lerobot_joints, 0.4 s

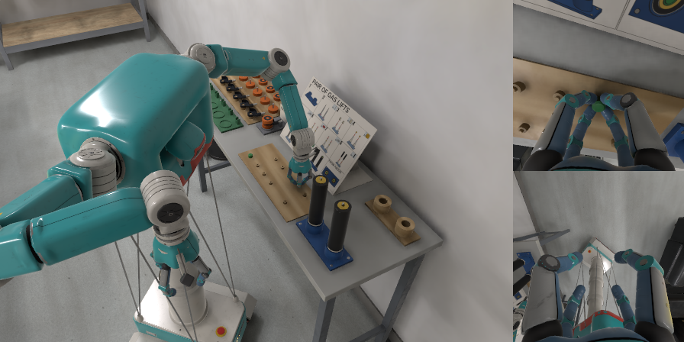R joints 87 106 -68 126 -65 95 46, 308 -402 437, 0 0 -100, -100 8 0, 62, tips 0 -38 123, 38 0 123, 0 38 123, -38 0 123. L joints 49 61 -87 97 -113 55 67, 381 348 19, 0 0 -100, 97 24 0, 12, tips 0 13 123, 12 0 123, 0 -13 123, -13 0 122. Torso joints 584. Base. Camera 592 -782 1120, -24 70 -67, 95 31 -1
{"right_j1.pos": 87.4, "right_j2.pos": 105.9, "right_j3.pos": -67.6, "right_j4.pos": 126.2, "right_j5.pos": -65.0, "right_j6.pos": 94.5, "right_j7.pos": 46.4, "right_grip.pos": 50, "right_thumb_x.pos": 0.0, "right_thumb_y.pos": -38.0, "right_thumb_z.pos": 123.0, "right_index_x.pos": 38.1, "right_index_y.pos": 0.0, "right_index_z.pos": 123.1, "right_middle_x.pos": 0.0, "right_middle_y.pos": 37.9, "right_middle_z.pos": 123.1, "right_ring_x.pos": -38.3, "right_ring_y.pos": 0.0, "right_ring_z.pos": 123.3, "left_j1.pos": 49.0, "left_j2.pos": 61.2, "left_j3.pos": -86.8, "left_j4.pos": 96.7, "left_j5.pos": -112.9, "left_j6.pos": 54.9, "left_j7.pos": 67.3, "left_grip.pos": 10, "left_thumb_x.pos": 0.0, "left_thumb_y.pos": 12.8, "left_thumb_z.pos": 122.7, "left_index_x.pos": 12.3, "left_index_y.pos": 0.0, "left_index_z.pos": 122.9, "left_middle_x.pos": 0.0, "left_middle_y.pos": -12.8, "left_middle_z.pos": 122.8, "left_ring_x.pos": -13.4, "left_ring_y.pos": 0.0, "left_ring_z.pos": 122.4, "t1.pos": 584.1, "forward.pos": 0.0, "left.pos": 0.0, "turn_left.pos": 0.0}

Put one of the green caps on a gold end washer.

{"right_j1.pos": 87.4, "right_j2.pos": 105.9, "right_j3.pos": -67.5, "right_j4.pos": 126.1, "right_j5.pos": -64.9, "right_j6.pos": 94.6, "right_j7.pos": 46.4, "right_grip.pos": 49, "right_thumb_x.pos": 0.0, "right_thumb_y.pos": -37.7, "right_thumb_z.pos": 123.0, "right_index_x.pos": 38.6, "right_index_y.pos": 0.0, "right_index_z.pos": 123.0, "right_middle_x.pos": 0.0, "right_middle_y.pos": 38.6, "right_middle_z.pos": 123.1, "right_ring_x.pos": -38.5, "right_ring_y.pos": 0.0, "right_ring_z.pos": 123.2, "left_j1.pos": 56.2, "left_j2.pos": 64.6, "left_j3.pos": -84.6, "left_j4.pos": 102.5, "left_j5.pos": -106.8, "left_j6.pos": 61.8, "left_j7.pos": 67.7, "left_grip.pos": 0, "left_thumb_x.pos": 0.0, "left_thumb_y.pos": 2.3, "left_thumb_z.pos": 116.9, "left_index_x.pos": -3.5, "left_index_y.pos": 0.0, "left_index_z.pos": 113.7, "left_middle_x.pos": 0.0, "left_middle_y.pos": 3.5, "left_middle_z.pos": 113.2, "left_ring_x.pos": 1.6, "left_ring_y.pos": 0.0, "left_ring_z.pos": 114.4, "t1.pos": 583.7, "forward.pos": 0.0, "left.pos": 0.1, "turn_left.pos": 0.0}
